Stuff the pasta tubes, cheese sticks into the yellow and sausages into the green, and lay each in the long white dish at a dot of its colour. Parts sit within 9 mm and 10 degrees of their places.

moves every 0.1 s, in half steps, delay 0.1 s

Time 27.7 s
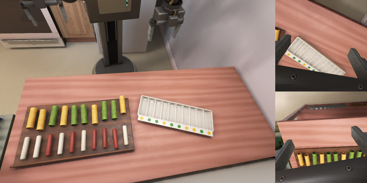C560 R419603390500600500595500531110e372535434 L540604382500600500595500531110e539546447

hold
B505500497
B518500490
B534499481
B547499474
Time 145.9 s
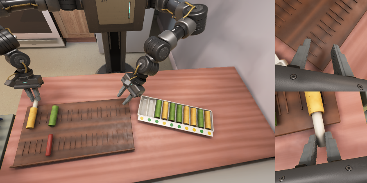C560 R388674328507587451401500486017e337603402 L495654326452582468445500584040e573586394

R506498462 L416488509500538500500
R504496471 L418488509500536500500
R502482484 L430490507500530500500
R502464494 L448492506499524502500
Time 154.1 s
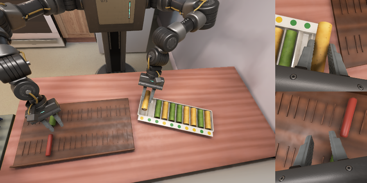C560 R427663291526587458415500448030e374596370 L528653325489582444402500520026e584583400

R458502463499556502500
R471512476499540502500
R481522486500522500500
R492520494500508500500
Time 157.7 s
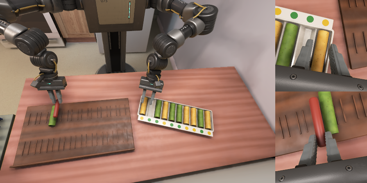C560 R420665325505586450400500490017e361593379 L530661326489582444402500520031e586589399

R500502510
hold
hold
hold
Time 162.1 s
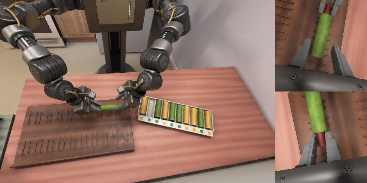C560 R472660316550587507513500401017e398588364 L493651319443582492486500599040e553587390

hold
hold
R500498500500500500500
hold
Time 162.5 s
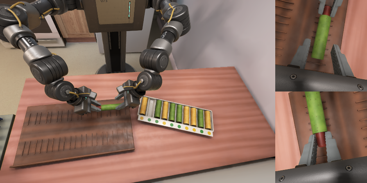C560 R472660316550587507514500401017e399588363 L493651319443582492486500599040e553587390

hold
L493506500
L484516498
L472530497
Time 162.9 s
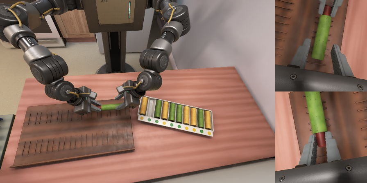C560 R472659316549587507514500401017e399588363 L492652319443582492486500599040e553587390

L466538495
L468536496
L474528498
L487516498
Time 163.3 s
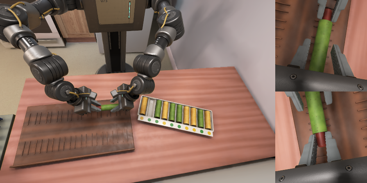C560 R472660316549587507514500401017e399588363 L486658318443582492486500599040e548592388

L496508499500500500483
L500502500
hold
hold
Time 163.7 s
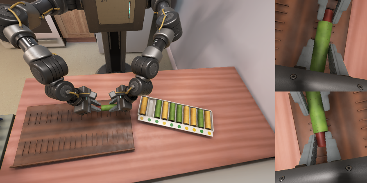C560 R472659316549587507514500401017e399588363 L485660318443582492486500599028e546594388

R500500500500498500513
hold
hold
hold
R497500500
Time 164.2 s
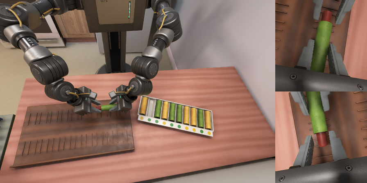C560 R472660316549587507515500401030e400588363 L485660318443582492486500599027e546594388

R487506500
R474512498
R462516494
R457516490
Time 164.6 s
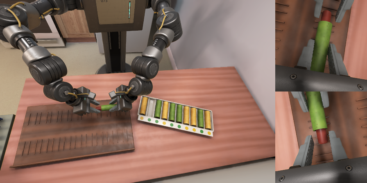C560 R470661316549587507515500401030e398588363 L485660318443582492486500599027e546594388

R468510483
R484504478
R504500475
R514500481
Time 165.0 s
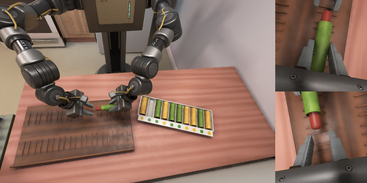C560 R463663313550587507515500401030e396589364 L485660318443582492486500599027e546594388

R523500490
R528498499
R530498503
R534498505
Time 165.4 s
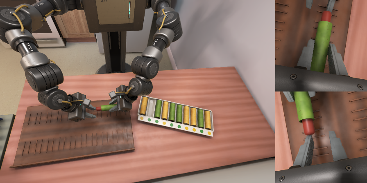C560 R467663311549587508515500401030e401590362 L485660318443582492486500599027e546594388

R532498504
R529498504 L503500500
R509496502 L513500502
R481496498500500500540 L529498504500496500500
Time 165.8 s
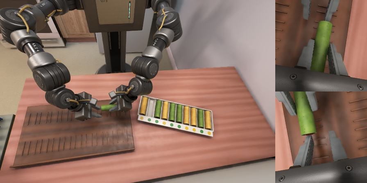C560 R473662311549587507515500401030e405590362 L485660318443582492486500599027e546594388

R448484493500502500540 L551494506500480500500
R422470491500500500540 L566492505500462500500
R401454488500500500540 L578488506500446500500
R394446488500500500540 L582486507500440500500
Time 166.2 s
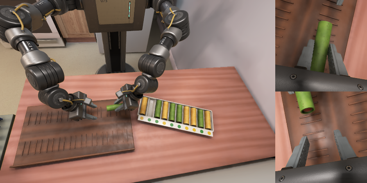C560 R465660310549587507514500401055e400588363 L493660319444582485475500597027e558592389

R395446486500500500540 L585484507500438500500
R405452486 L587486508500438500500
R430464490 L588486506500438500500
R455476493 L588488506501438498500
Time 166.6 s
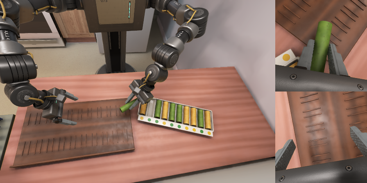C560 R446650308550587507515500401110e392581367 L509657320454582465439500579027e577590395

R478488499 L588488506501438498500
R491496498 L588488509500438500500
L583488510500442500500
L576488509500448500500
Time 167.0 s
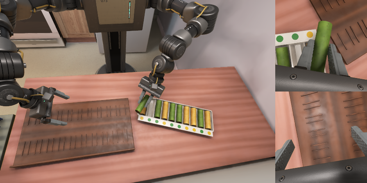C560 R440647307549587507515500401110e391579368 L526655321472582450413500548027e587588400

L557490508500460500500e509480512
L539494505500472500500
hold
L507498500501494498500
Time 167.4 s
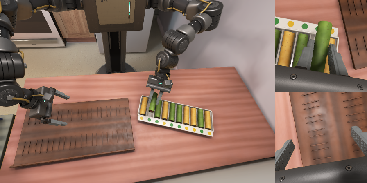C560 R440647307549587507515500401110e392579368 L537653323487582444403500522027e590585403

hold
hold
hold
L500510503
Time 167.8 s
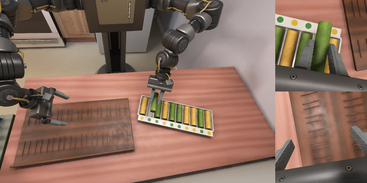C560 R440647307549587507515500401110e392579368 L538653323489582444402500520027e590585403

L501526506
L501552508
L502570511499500502500
L501578508
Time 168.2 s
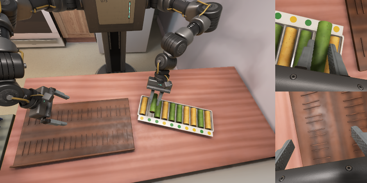C560 R440647307549587507515500401110e392579368 L538659324489582444402500520027e591587402

L501572506
L500556503
L500540503
L500522500
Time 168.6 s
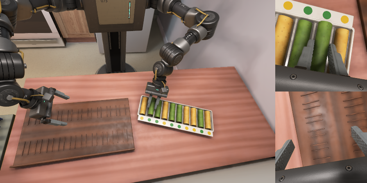C560 R440647307549587507515500401110e392579368 L538672325488582444402500520027e592596401

L500510500500500500510
L500504500500500500505
hold
hold
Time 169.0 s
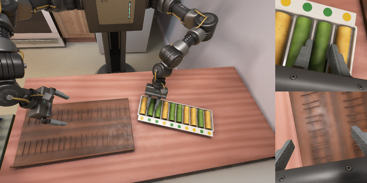C560 R440647307549587507515500401110e392579368 L538674325488582444402500520032e592599401

hold
hold
L500498500
L500488500
L500474500500500500540
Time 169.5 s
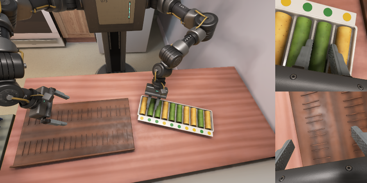C560 R440647307549587507515500401110e392579368 L538674325488582444402500520032e592599401

L500450503500500500540
L501428506500500500540
L502406514500500500540e502434517
L505398524500500500540
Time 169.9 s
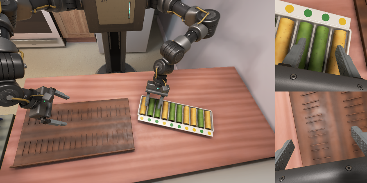C560 R440647307549587507515500401110e392579368 L538666325488582444402500520064e593594402

L507398530500500500531
L506410532
L505432526
L504454515
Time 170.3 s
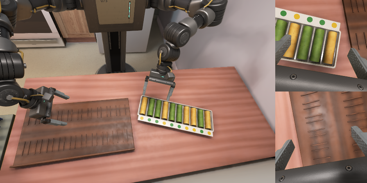C560 R440647307549587507515500401110e392579368 L539648330488582443402500520110e595581407

L502480507
hold
hold
hold
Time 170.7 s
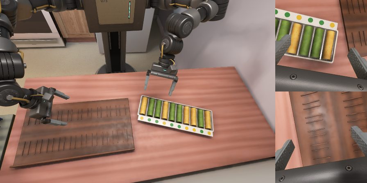C560 R440647307549587507515500401110e392579368 L540642332488582444402500520110e595578409

hold
hold
hold
hold
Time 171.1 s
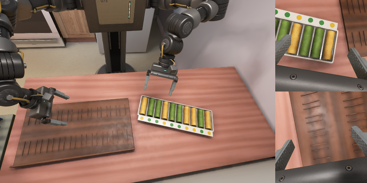C560 R440647307549587507515500401110e391579368 L540642332488582444402500520110e595578409

hold
hold
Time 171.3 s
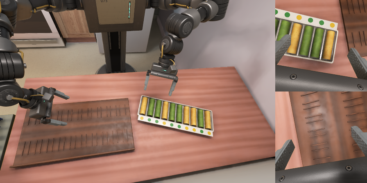C560 R440647307549587507515500401110e391579368 L540642332488582444402500520110e595578409

L499498502
done
